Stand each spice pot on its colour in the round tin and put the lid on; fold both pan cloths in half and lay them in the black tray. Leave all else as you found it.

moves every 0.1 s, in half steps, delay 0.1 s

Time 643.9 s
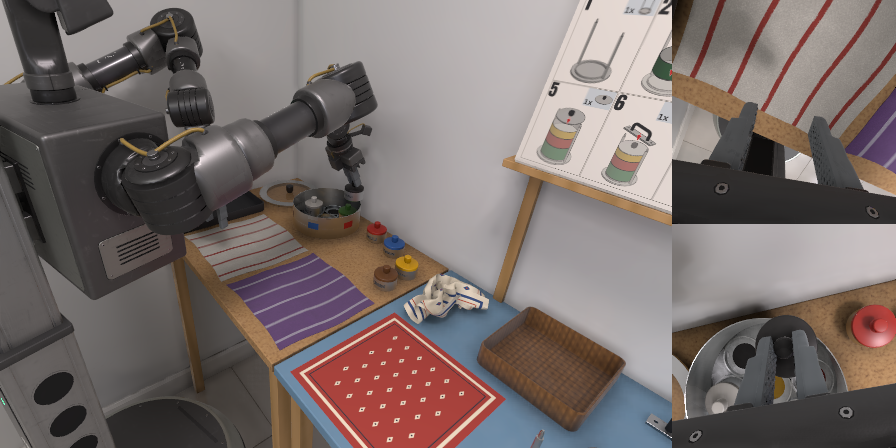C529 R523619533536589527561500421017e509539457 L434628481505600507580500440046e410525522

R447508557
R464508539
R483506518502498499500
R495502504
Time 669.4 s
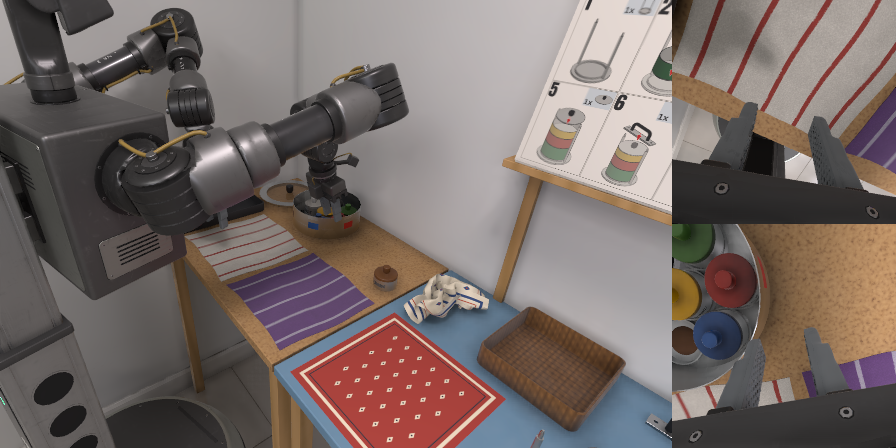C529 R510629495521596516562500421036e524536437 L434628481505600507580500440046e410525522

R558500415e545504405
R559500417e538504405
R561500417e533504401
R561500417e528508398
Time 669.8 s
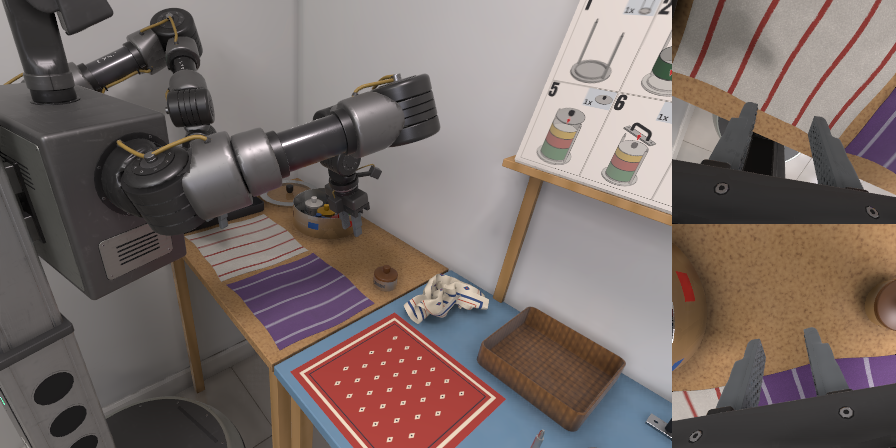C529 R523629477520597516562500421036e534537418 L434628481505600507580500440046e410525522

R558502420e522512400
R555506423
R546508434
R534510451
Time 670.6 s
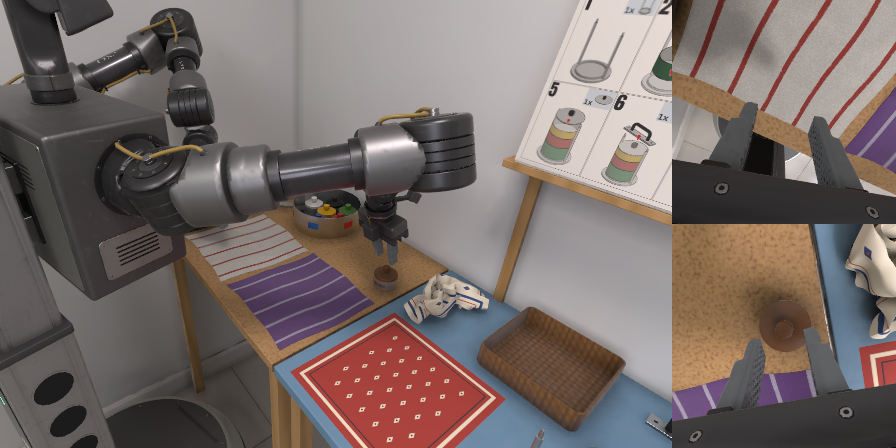C529 R540631453520597516562500421036e540542388 L434628481505600507580500440046e410525522

hold
R500508500
R503520503
R506530504
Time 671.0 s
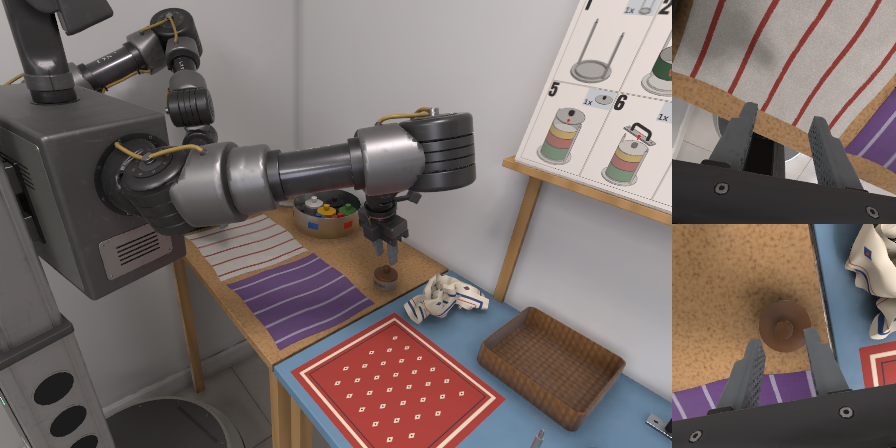C529 R540631453521597516562500421036e540543388 L434628481505600507580500440046e410525522

R506532504
R506530504
R506526504
R503518503
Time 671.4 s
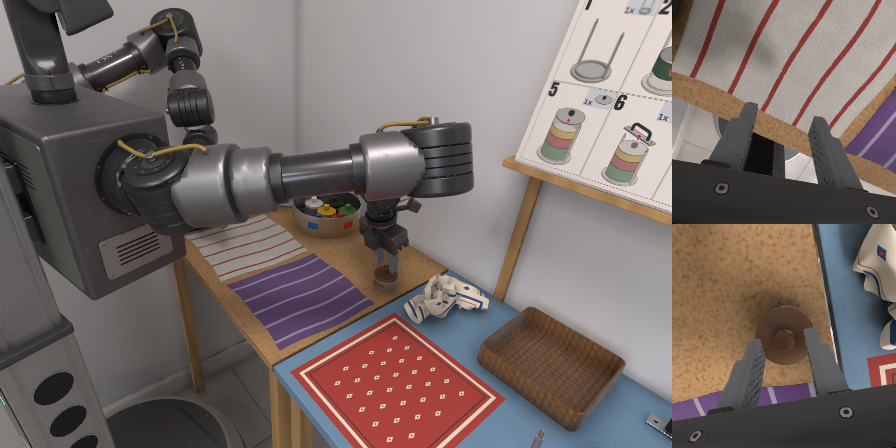C529 R541638454521597516562500421036e540546390 L434628481505600507580500440046e410525522

R501508502
hold
hold
hold
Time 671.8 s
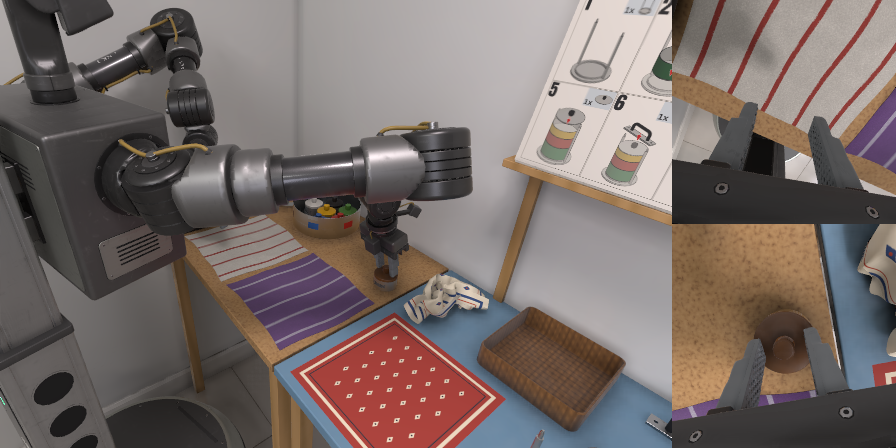C529 R542641455521597516562500421036e540548391 L434628481505600507580500440046e410525522

hold
R500500500501500502464
hold
R500500500500500500500
hold
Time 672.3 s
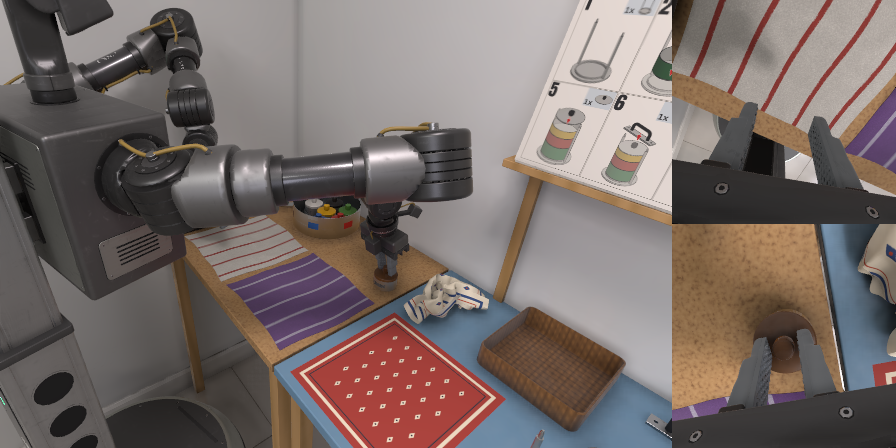C529 R542641455520597516562501421018e541548390 L434628481505600507580500440046e410525522

hold
hold
R500486500
R500464500e496474495
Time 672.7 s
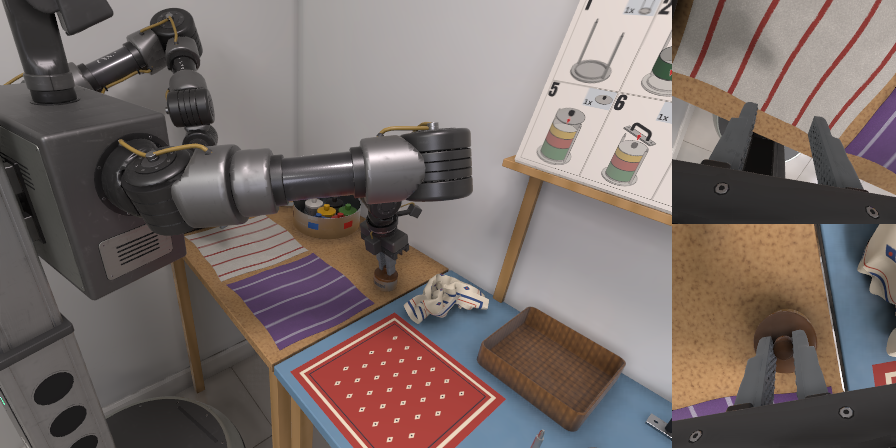C529 R542641455520597516562500421017e541548390 L434628481505600507580500440046e410525522

R498438501
R498416501
R491414511
R477424533
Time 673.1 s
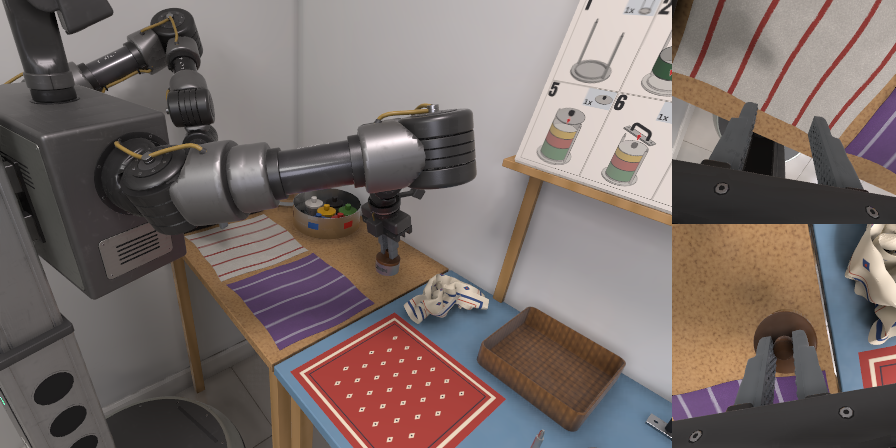C529 R542627455520597516562501421017e539541388 L434628481505600507580500440046e410525522

R458448558
R445478575e483466588
R436496586e478474604
R435500589e474482606
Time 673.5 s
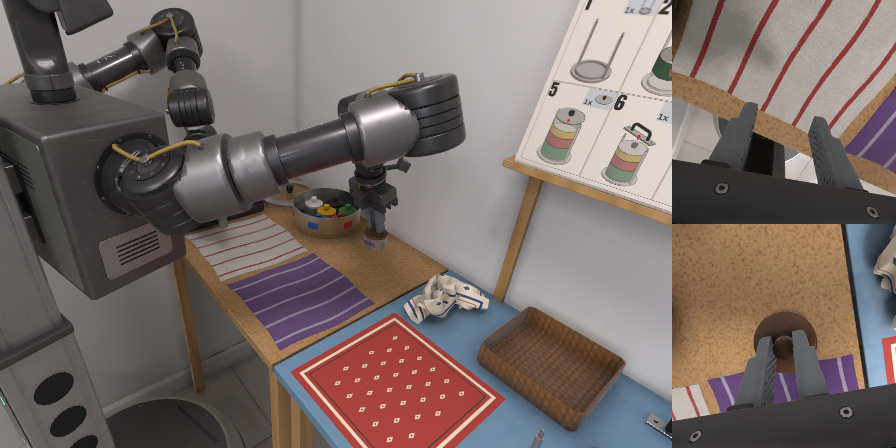C529 R533618467520597516561500421017e537533399 L434628481505600507580500440046e410525522

R435500589e469488605
R436500588e464492602
R436500586e459494598
R436500586e454500595
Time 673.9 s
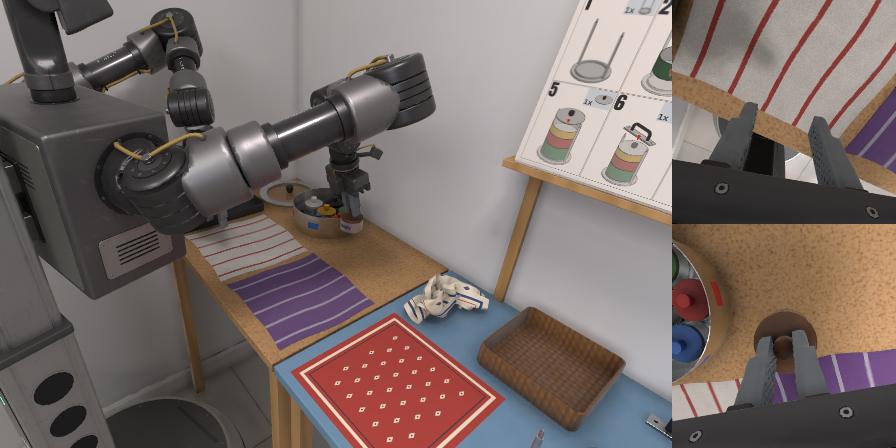C529 R519618486520597516561500421016e530530422 L434628481505600507580500440046e410524522

R436498586e448500591
R436500586e443500588
R436500588
R436500588
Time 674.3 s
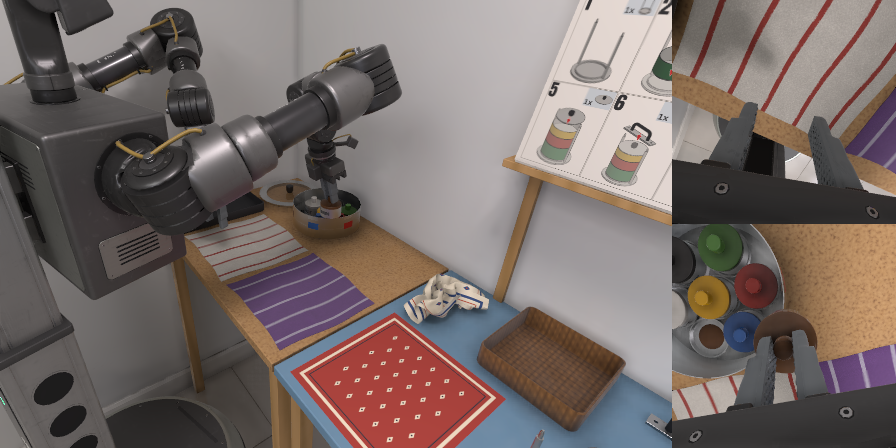C529 R507619502520597515561500421016e519530442 L434628481505600507580500440046e410525522

R435502585
R438504581
R449506569
R463508552
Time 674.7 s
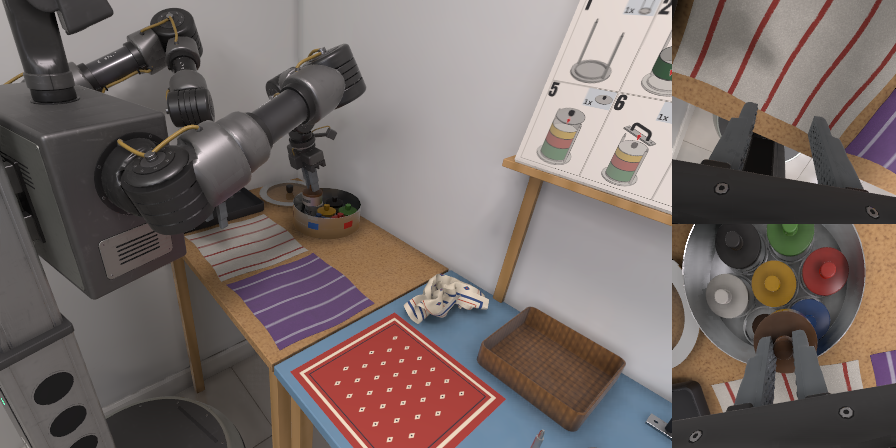C529 R492619523520597515562500421016e504532458 L434628481505600507580500440046e410525522

R478508530
R491504511
hold
hold
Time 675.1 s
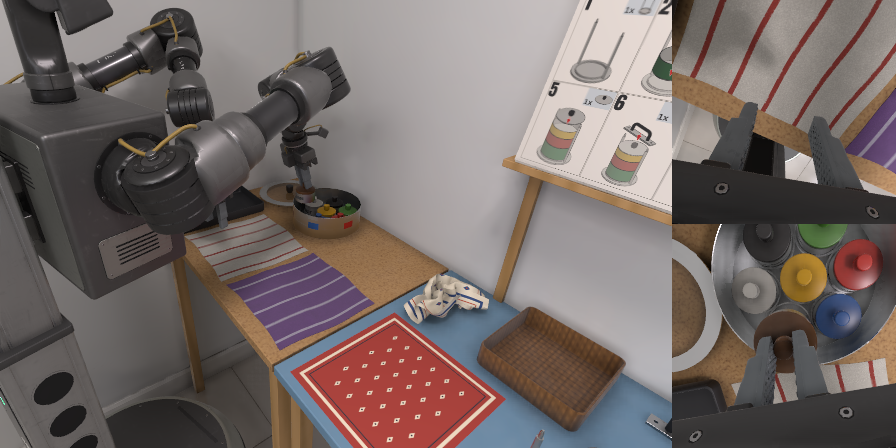C529 R488621528520597516562500421016e497535465 L434628481505600507580500440046e410525522

hold
R502520499
R503544501
R503560501
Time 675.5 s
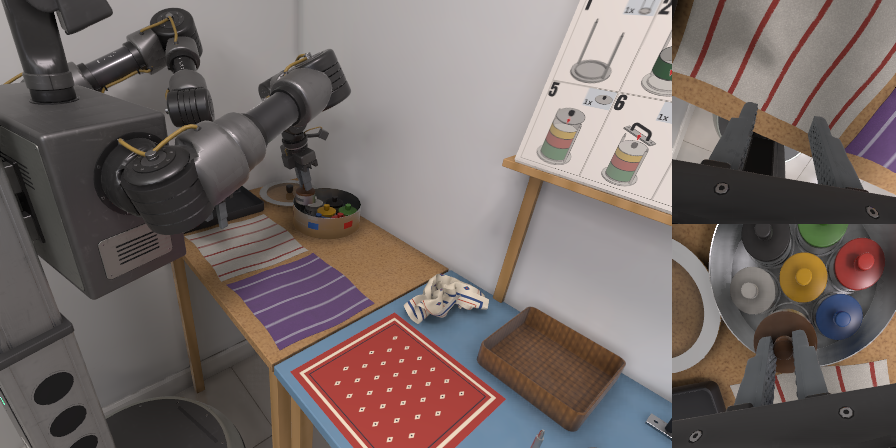C529 R488624528520597516562500421016e498536465 L434628481505600507580500440046e410525522

R501560502
R500550500e499530509
R499538498e497516505
R499528498e499516504
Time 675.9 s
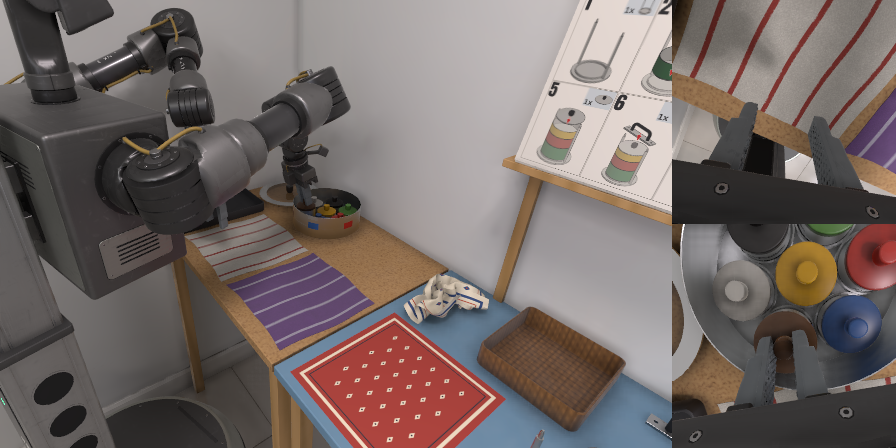C529 R489635529520597516561500421016e498544467 L434628481505600507580500440046e410525522

R499524498
R500516500
hold
hold
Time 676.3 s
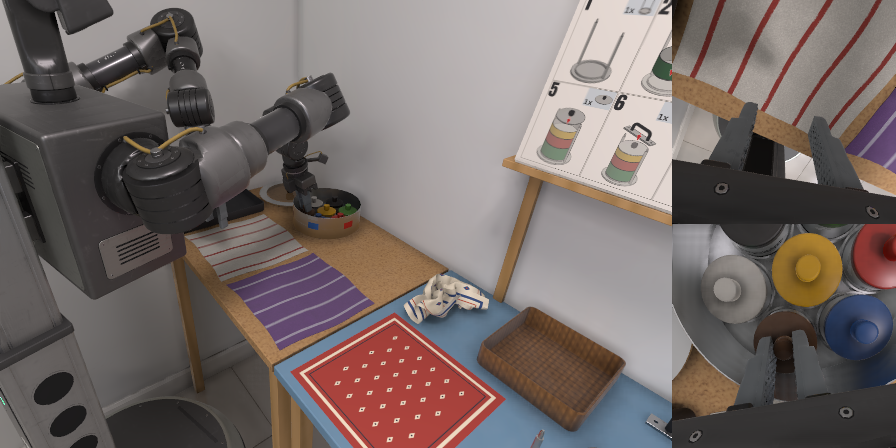C529 R489640529520597516562500421017e498547468 L434628481505600507580500440046e410525522

hold
hold
R500500500500500500520
hold
